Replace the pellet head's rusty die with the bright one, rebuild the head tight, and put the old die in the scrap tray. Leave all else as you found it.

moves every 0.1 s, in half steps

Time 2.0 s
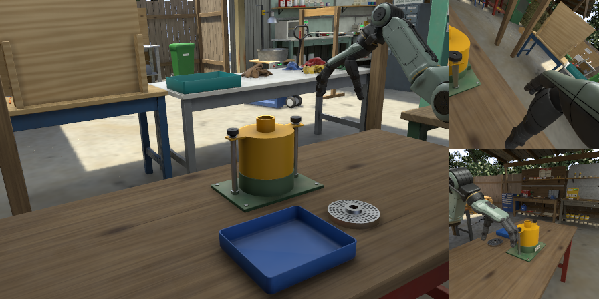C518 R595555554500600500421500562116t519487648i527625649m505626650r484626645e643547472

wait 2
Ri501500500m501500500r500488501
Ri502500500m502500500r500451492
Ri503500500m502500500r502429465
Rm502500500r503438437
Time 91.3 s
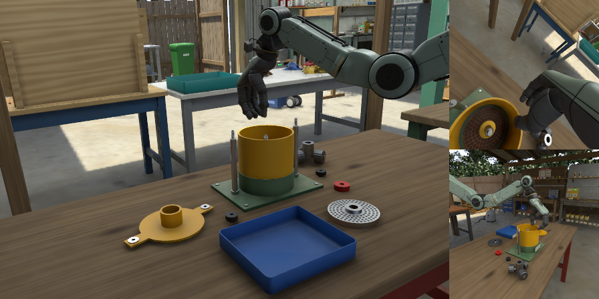C518 R525560522515597480444525579036t519528649i527582650m505583650r484584646e597527459

R468516479497500499500t500502500i500501500m500499500
R481512487t500503500i500499500m500498500
R492506498t499496501i500504501m500501500
hold
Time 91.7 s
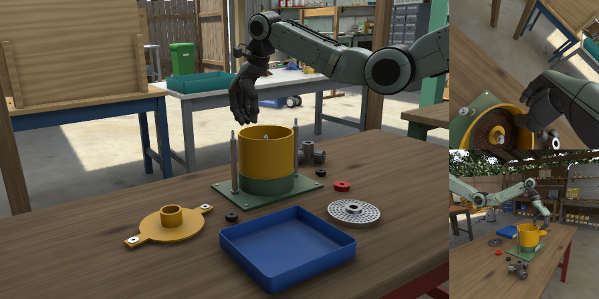C518 R519564518516596478444527579029t520533648i527580650m505581650r484583646e595525458

R500500500500500500500
hold
hold
hold
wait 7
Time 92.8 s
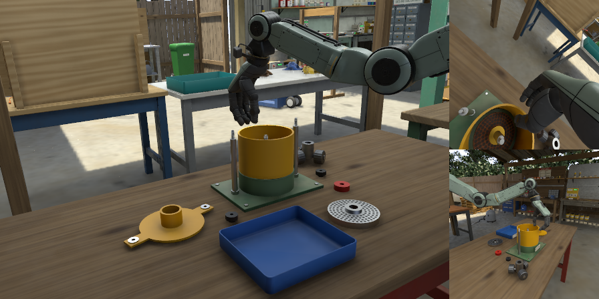C518 R519564518516596478444527579033t519530648i527582650m505582650r484583646e595525458

R500508500t500503500i500497500m500497500r500496500
R500520500t500505500i500495500m500496500r500495500
R500538500m500496500r500495500
R500552500t500504500i500495500m500495500r500495500
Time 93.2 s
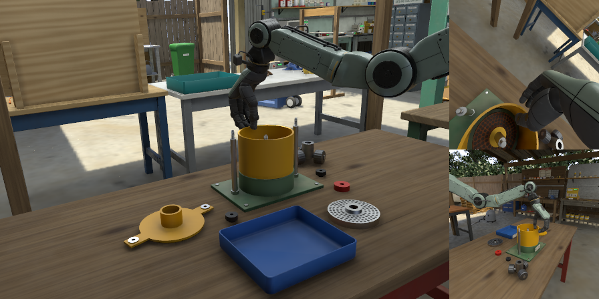C518 R519570518516596478444527579025t519535648i527578650m505578650r484578646e595526457

R502560499t500503500i500495500m500496500r500495500
R502558499t500503500i500495500m500495500r500495500
R500544500t500504500i500495500m500495500r500495500
R500524500t500504500i500495500m500495500r500495500
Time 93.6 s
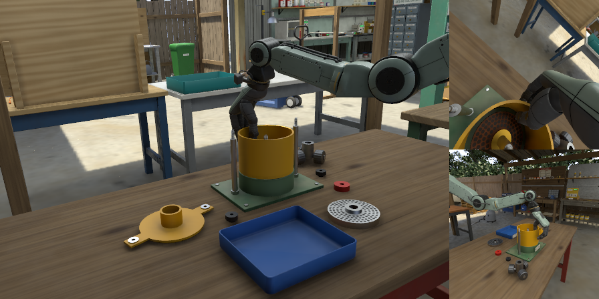C518 R519581518516596478444527578015t520538649i527572650m505572650r484572646e597530456

R500512500t500504500i500495500m500495500r500495500
Rt500504500i500495500m500495500r500495500
Rt500504500i500494500m500495500r500495500
Rt500504500i500499500m500495500r500494500
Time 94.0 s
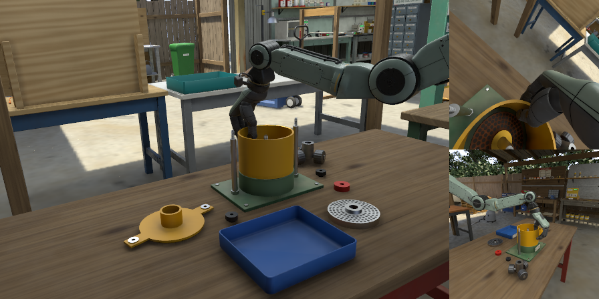C518 R519582518516596478444527579006t520543649i527568651m505567650r484566646e597530456

Rt500504500i500500499m500500499
Rt499500500i500497499m500499500
Rt501513495i500488496m500496497r500497500
Rt503527488i499480493m501490496
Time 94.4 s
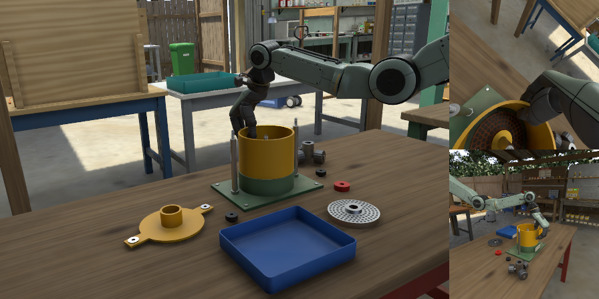C518 R519582518516596478444527579002t519545648i527566650m505566650r484562646e597530456

Rt505537482i498476489m501488494
R500494500
R500490500i498477489r500499500
R500484500
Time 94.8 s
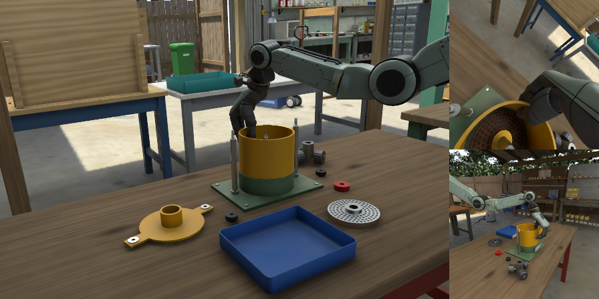C518 R519581518515596479444526579000t520546648i528564650m505565649r484560646e597531456

R500476500
R501466502
R501454502
R499440503
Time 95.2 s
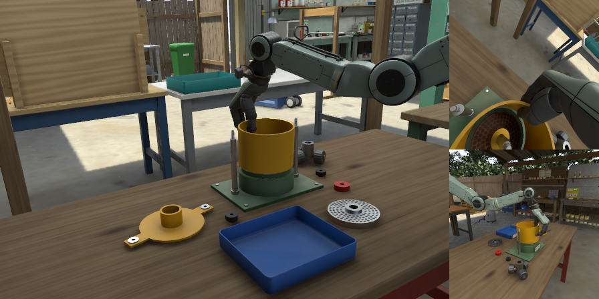C518 R519576518515597479444526579000t520546648i526565650m505565649r484559646e597530456

R499432503
R500426500
R502426499
R502430499
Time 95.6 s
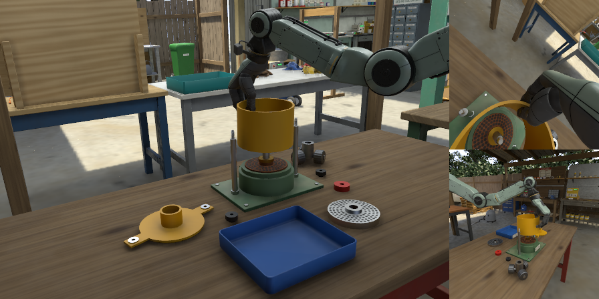C518 R519560518515597479444525579000t520546648i526565650m505565649r484559646e595525457

R502434499
R506426503
R514420508
R533420518
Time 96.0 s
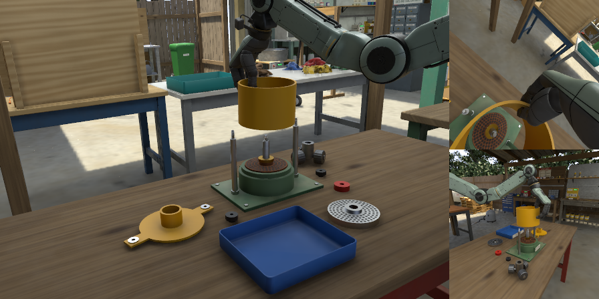C518 R521544519515597480444525579000t520546648i526565650m505564649r484559646e593519460

R555430529
R574448539
R586468543
R593486544
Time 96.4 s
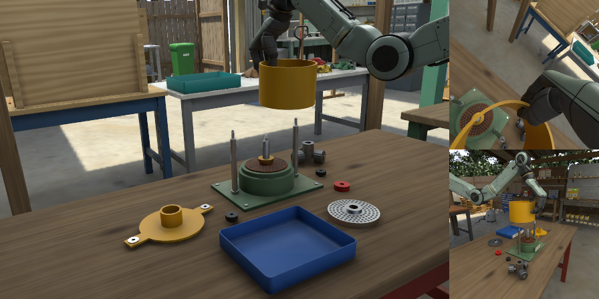C518 R538535528514597480444525579000t520546648i526565650m505564649r484559646e599519467

R594500541
R594512537
R595520534
R593528530
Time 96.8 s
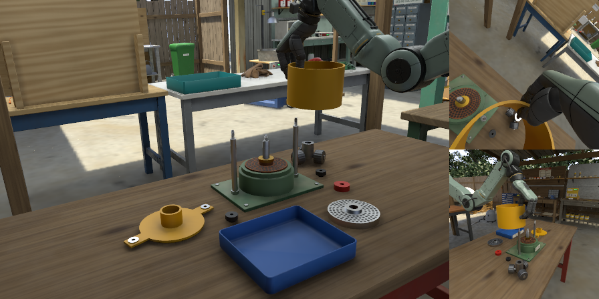C518 R559539537514597480444525579000t520546648i526565650m505564649r484559646e611527472

R593534526
R591540523
R588544517
R587548513
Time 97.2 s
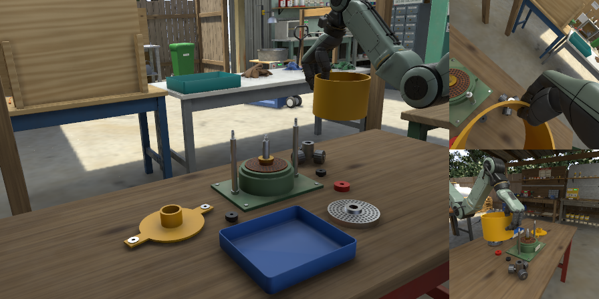C518 R579549541514597480444525579000t520546648i526565650m505564649r484559646e623537473

R585554508t504536482i500476489
R580558503
R577562498
R573568491
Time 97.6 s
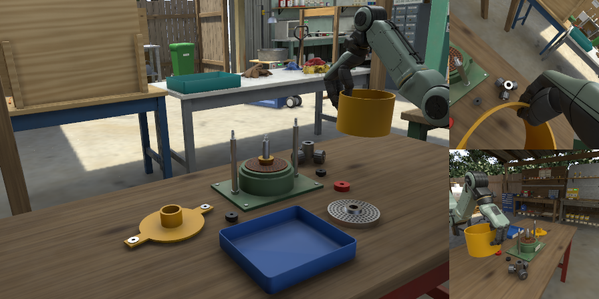C518 R597564542514597480444525579000t520546648i529564650m505565649r484560646e636549468

R568572487495500496500t503536482i497478489r501495497
R562574479
R555576476
R545576475
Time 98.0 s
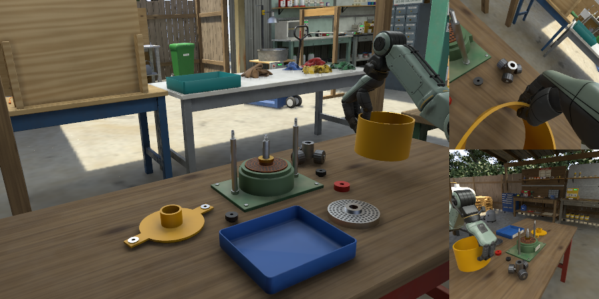C518 R610582537515597479444526579000t520546648i530564650m505565649r484558645e645560459

R534572474
R520558482
R509542491
R503528496
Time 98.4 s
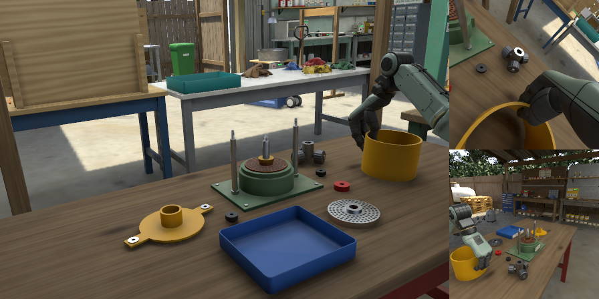C518 R614595534515597479444526579000t520546648i530564650m505565649r484558645e650566450

R501518497
R499506498
R499498498496500497500
hold
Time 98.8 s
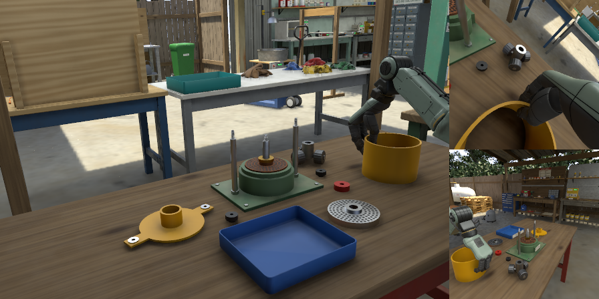C518 R614597534516596478444527579000t521546648i530564650m505565649r484558644e650566450

hold
R502502499501500502500t502528488i497483493m500492497r500498499
Rt500510497i498494498m500497499r500499500
Rt499500500i500501500m500501500r500501500
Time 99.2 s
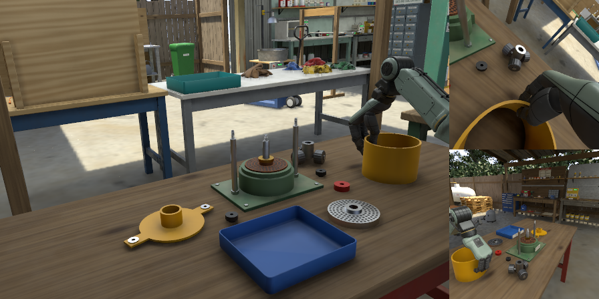C518 R614597534515597479444526579000t521545648i530565650m505564649r484557645e650567449

R500500500t499499500
Ri501501500m500502500r500502500
Rt500500499r500502500
Rt500498499i500503500m500504500r500504500
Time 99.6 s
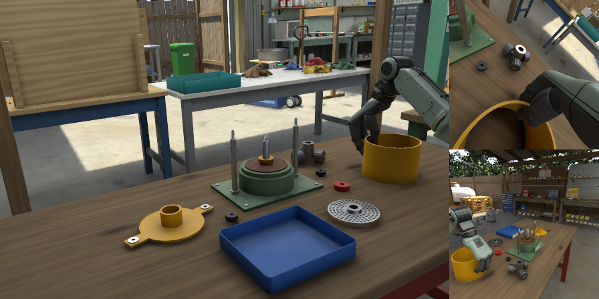C518 R614597534515596479444526579004t521543648i530566650m505566649r484559644e650566449

R500498500t500494499i500509499m500507500r500509500
R500490500t499489500i498515499m500510500r500516501
R500478500t499488501m500512501r500513500
R500460500t499488501i498511501m500512501r500514501
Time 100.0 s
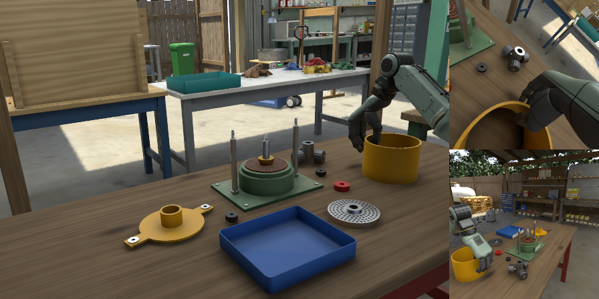C518 R614593534515596478444526579028t520532648i529580649m505578650r484574645e650566450

R500446500t500489501i499509501m500512501r500512500
R500442500t500489500i499510500m500511500r500513501
R497442499t500489500i499511500m500511500r500514500
R494454497t500489500i499511500m500511500r499515500
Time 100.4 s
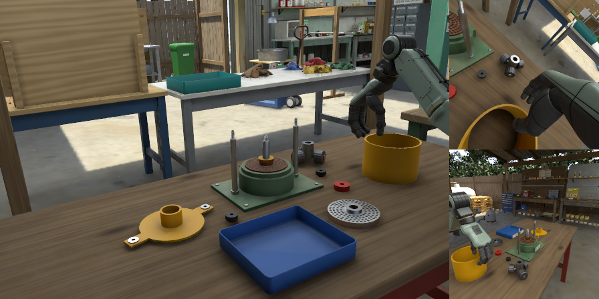C518 R614581534515597479444526579055t519519649i527593650m505592650r484591645e648563454

R486464496t500488500i500511500m500511500r499514500
R471466489501500502500t500488500i500511500m500511500r500513500
R453460481504500503500t500489500i500511500m500511500r500511500
R435452474504500503500t500493500
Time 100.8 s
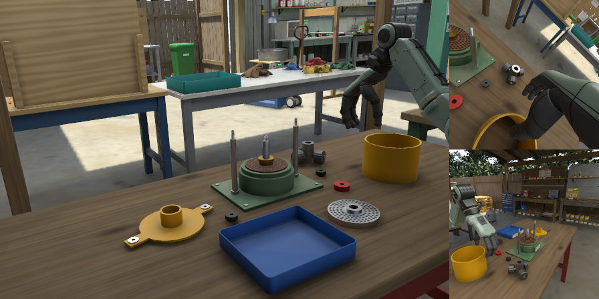C518 R606572530514597481444524579082t519505649i527607650m505606650r484607645e645561456

R422448471506500503500r500504500
R415450467507500505500
R414454466507500505500
R411456465506500506500
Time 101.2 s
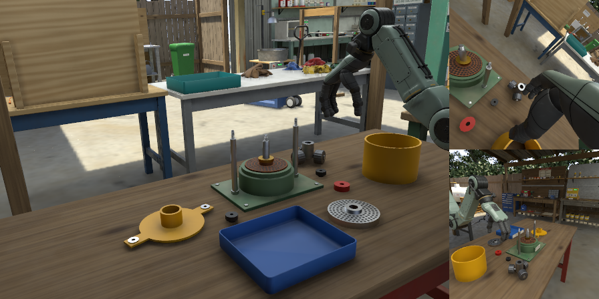C518 R587561523511598486443517580086t519503649i527609650m505608650r484609645e635558456

R410460463507500508500
R409466464508500507500
R407472465508500507500
R406478463508498507500
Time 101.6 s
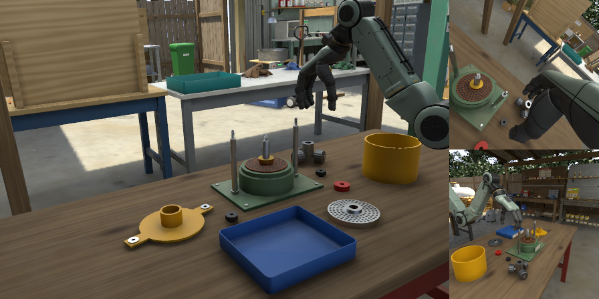C518 R565554516506600492443510581086t519503649i527609650m505608650r484609645e624556452

R405486462508498507500
R403496463508500507500
R405506462508500507500
R409520464508500507500
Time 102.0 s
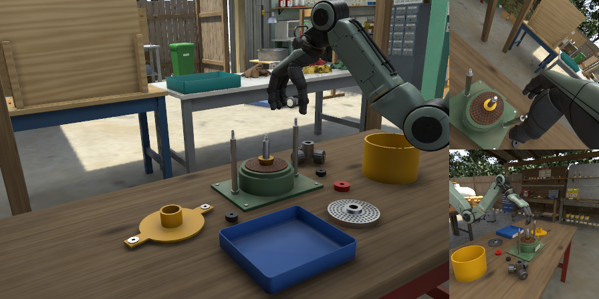C518 R546554508502600498442503581087t519503649i527609650m505608650r484609645e614554446

R415536467507500505500
R432544474505500504500
R453546481505500504500
R474538490
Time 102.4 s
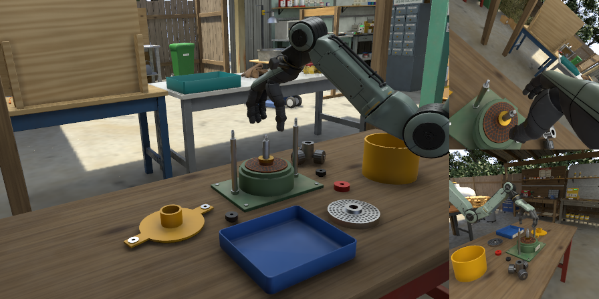C518 R530563502499600502442498581087t519503649i527609650m505608650r484609645e610555439

R490526494502500503500
R496512497
R500504500
hold
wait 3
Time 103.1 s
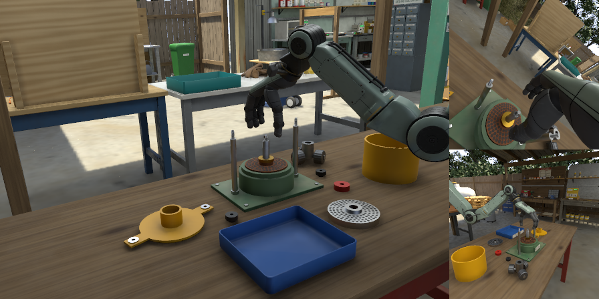C518 R529566502498600503442496581087t519503649i527609650m505608650r484609645e611556437

hold
R500506500t500504500i500498500m500497500r500496500
R500516500t500505500i500496500m500495500r500495500
R500532500t500505500r500495500
R500546500t500505500i500496500m500495500r500495500
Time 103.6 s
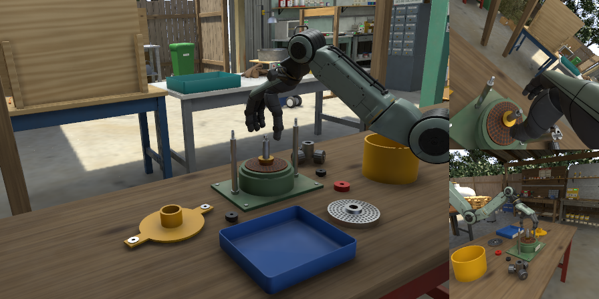C518 R529570502498600503442496582079t519507649i527605650m505604650r484605645e612558437

R500556500t500504500i500496500m500495500r500495500
R500560500t500504500i500496500m500495500r500495500
R500558500t500504500i500496500m500495500r500495500
R502550499t500504500i500496500m500494500r500495500
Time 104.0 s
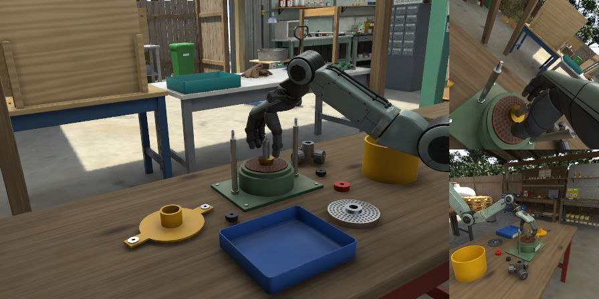C518 R529582502498600503442497581069t520512649i527601650m505599650r484599645e616561434

R502536499t500504500i500495500m500494500r500495500
R500520500t500504500i500496500m500494500r500495500
Rt500504500i500495500m500494500r500495500
R500502500t500504500i500495500m500494500r500495500
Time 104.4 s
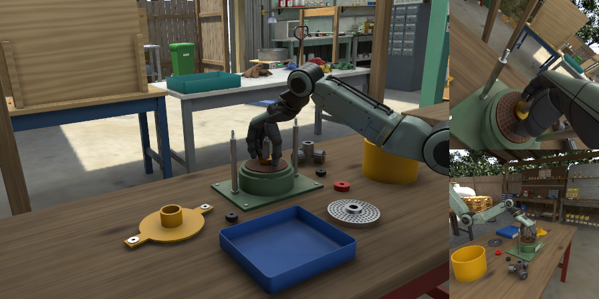C518 R529588502498600503442496582058t520517649i527596650m505591650r484593645e618562433

Rt500504500i500495500m500494500r500495500
Rt500504500i500494500m500494500r500495500
Rt500504500i500494500m500494500r500495500
Rt500504500i500494500m500494500r500495500
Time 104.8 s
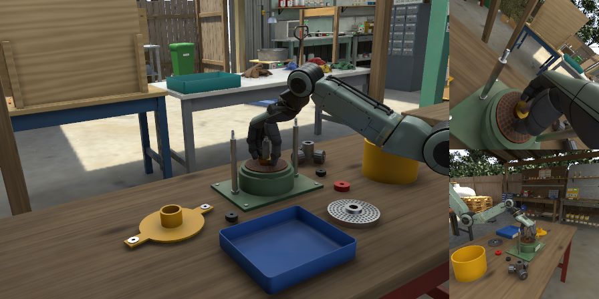C518 R529588502498600503442496582048t520521649i527590650m505585650r484587645e618562433

Rt500505500i500494500m500494500r500495500
Rt500505500i500494500m500494500r500495500
Rt499500500i500494500m500499499r500495500
Ri500494500r500495500
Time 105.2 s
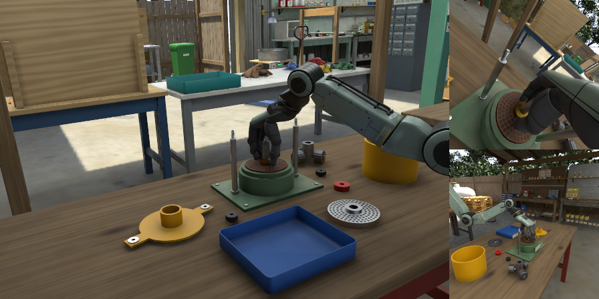C518 R529588502498600503442496581039t520523649i527582650m505580651r484581645e618562433

Rt500504500i500498500m500497499r500494500
R500496500t501509499i500498499m500495499r500495500
R502488499t501511498i500497498m500495499
R500476500
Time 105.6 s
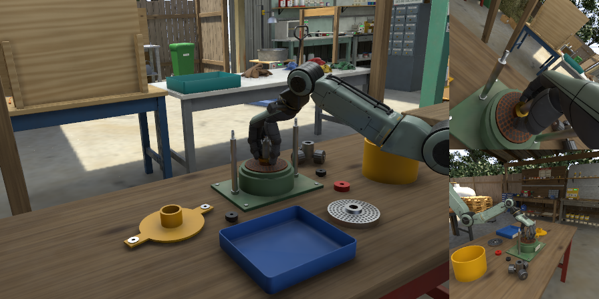C518 R529587502498600503442496582038t520524649i527581650m505580651r484574645e618562433

R500466500i500494499m500494499r500498500
R500456500
R500448500
R500444500t500511499m501494498
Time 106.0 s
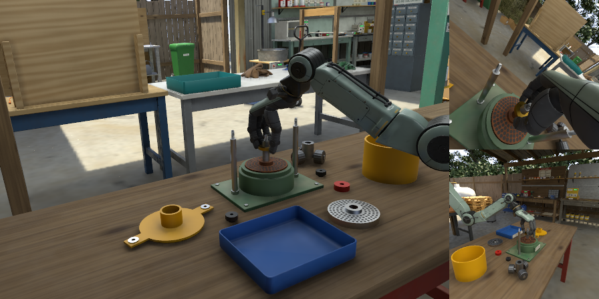C518 R529578502498600503442496581037t520524649i527581650m504579651r484573645e615560435

R500446500t500512499i500494499
R500448500t500513498i500493498
R500452500m500494498
R499464507
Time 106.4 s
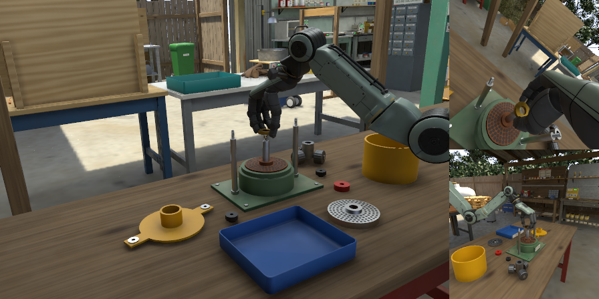C518 R529567502498600503442496581037t520524649i528580650m505579651r484572645e611557437

R504478519
R508490539
R513496559
R520500581
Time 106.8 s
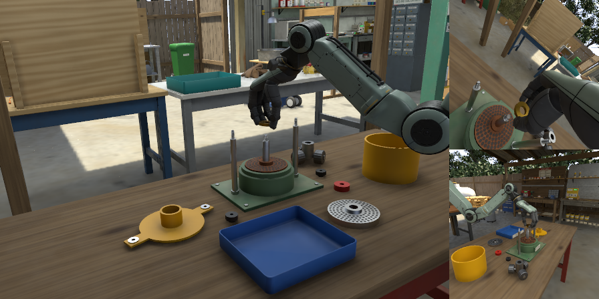C518 R531563510498600503442497581037t520524649i528580650m505579651r484572645e611553443

R527504593
R536510597
R542516596
R548524590
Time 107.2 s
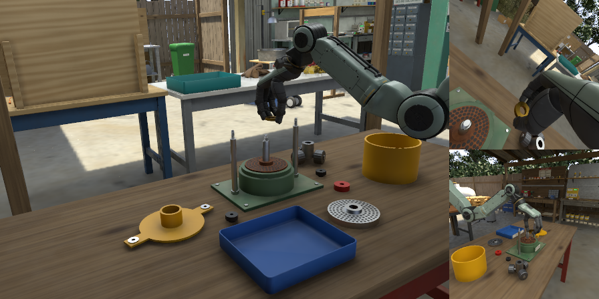C518 R537565529498600502442497581037t520524649i528580650m505579651r484572645e614549453

R556530583
R564536574
R570542564
R577550546
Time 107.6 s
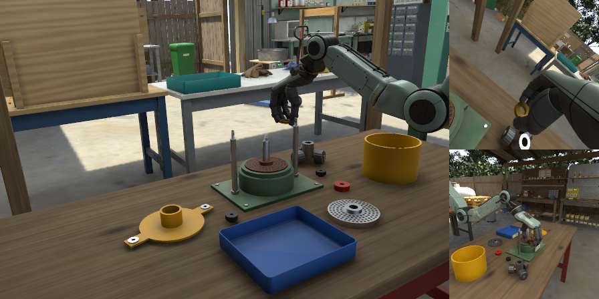C518 R552574548498600502442497581037t520524649i528580650m505579651r484572645e622549460

R578556529
R569554512
R556548501
R535540497
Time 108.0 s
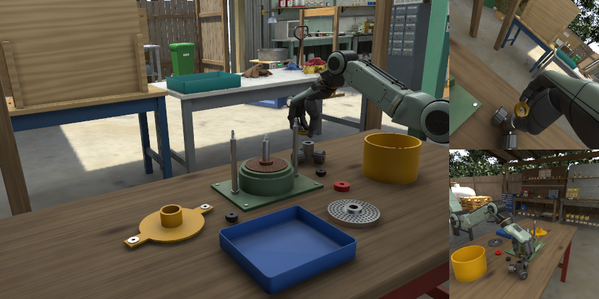C518 R567585552498600503442496581037t520524649i528580650m505579651r484572645e631555458

R518534495
R505528497
R500522500
R500510500
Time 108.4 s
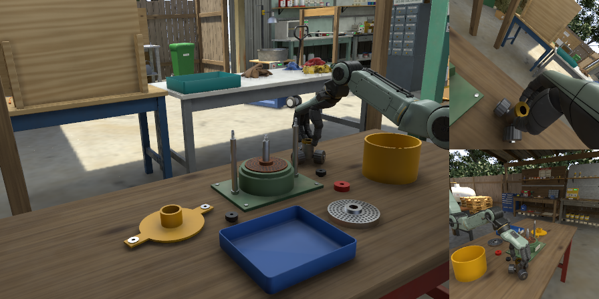C518 R569592552498600503442496581037t520524649i528580650m505579651r484572645e634558456

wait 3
R499504498t500507499i500497499m501497499
Rt500501500i500500501m500499500
Rt500499500i500501500m500501500r500501500
hold
